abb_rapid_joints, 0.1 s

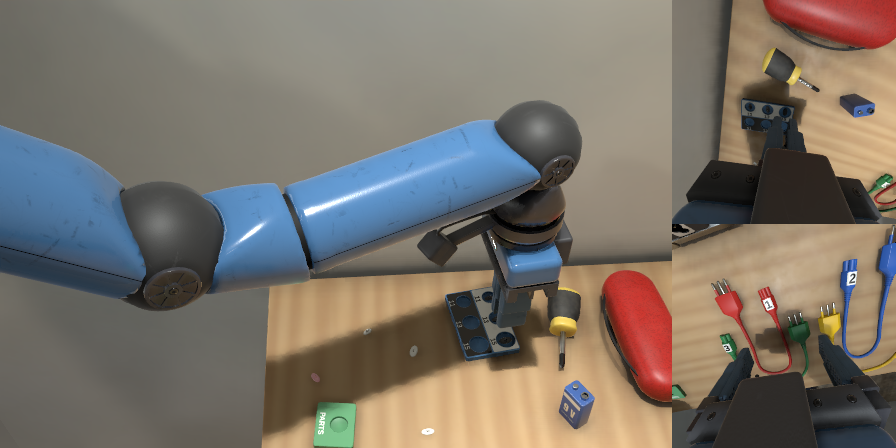R joints -30 28 76 0 -104 30, 529 44 65, 0 0 -100, 0 -100 0, 94. L joints 23 39 56 0 -95 -12, 609 440 59, 0 0 -100, 20 -98 0, 9. Torso joints 689. Camera 494 -90 737, -8 69 -72, 100 5 -6
T_ROB_R: MoveAbsJ [-30.1,27.8,75.8,0.0,-103.6,30.0], vmax, fine, tool0;
T_ROB_R: g_MoveTo 94.0;
T_ROB_L: MoveAbsJ [22.9,38.8,55.9,-0.1,-94.8,-11.6], vmax, fine, tool0;
T_ROB_L: g_MoveTo 8.8;
Set_torso [689.2];

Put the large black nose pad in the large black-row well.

T_ROB_L: MoveAbsJ [22.8,39.0,52.7,-0.1,-91.8,-8.5], vmax, fine, tool0;
T_ROB_L: g_MoveTo 9.4;
